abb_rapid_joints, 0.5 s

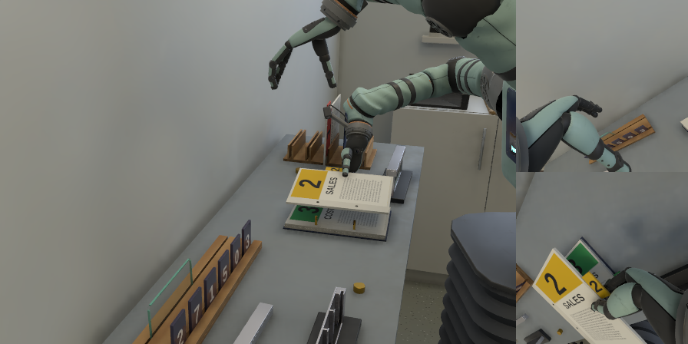R joints -4 83 -4 121 133 -62 134, 372 -270 84, 24 96 -13, -3 -13 -99, 0, tips 13 35 104, 17 46 105, 4 46 105. L joints 131 38 -84 92 120 -99 113, 483 -40 343, 0 0 -100, -100 0 0, 81, tips 13 10 103, 18 -89 104, 3 -90 105. Torso joints 238. Base. Camera 535 1004 571, 2 -93 -35, -100 -3 1
T_ROB_R: MoveAbsJ [-3.7,82.6,-4.1,120.7,132.6,-62.0,134.0], vmax, fine, tool0;
T_ROB_R: g_MoveTo 0.0;
T_ROB_R: Set_thumb [12.9,35.2,103.9];
T_ROB_R: Set_index [17.4,45.9,105.0];
T_ROB_R: Set_middle [3.8,46.5,104.7];
T_ROB_L: MoveAbsJ [131.2,38.5,-84.4,92.4,120.4,-99.5,113.4], vmax, fine, tool0;
T_ROB_L: g_MoveTo 80.6;
T_ROB_L: Set_thumb [12.7,10.3,103.3];
T_ROB_L: Set_index [17.8,-89.1,104.3];
T_ROB_L: Set_middle [3.4,-89.5,105.2];
Set_torso [238.4];
Set_base [0.0,0.0,0.0];

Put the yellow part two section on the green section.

T_ROB_R: MoveAbsJ [-4.0,80.5,-4.7,120.1,130.9,-62.4,133.8], vmax, fine, tool0;
T_ROB_R: g_MoveTo 0.4;
T_ROB_R: Set_thumb [19.9,72.2,78.9];
T_ROB_R: Set_index [15.9,20.0,89.2];
T_ROB_R: Set_middle [4.2,32.6,96.8];
T_ROB_L: MoveAbsJ [131.2,38.5,-84.4,92.5,120.3,-99.4,113.5], vmax, fine, tool0;
Set_base [0.2,0.0,0.0];
